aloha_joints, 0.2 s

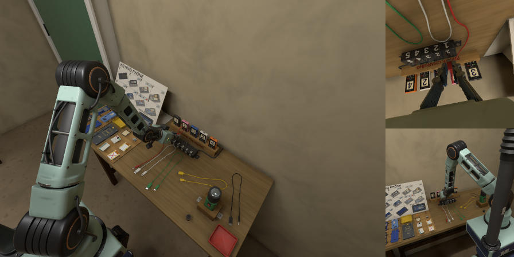R joints -32 47 -13 118 22 -28 2, 617 136 80, 72 -2 -69, 0 100 -3, 15. Torso joints 419. Base. Camera 111 -299 867, 57 37 -73, 60 -79 7
[-0.553, 0.813, -0.229, 2.066, 0.391, -0.487, 0.034, 0.11, 0.419, 0.000, 0.000, 0.000]

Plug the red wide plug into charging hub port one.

[-0.557, 0.822, -0.227, 2.065, 0.396, -0.495, 0.036, 0.00, 0.419, 0.000, 0.000, 0.000]
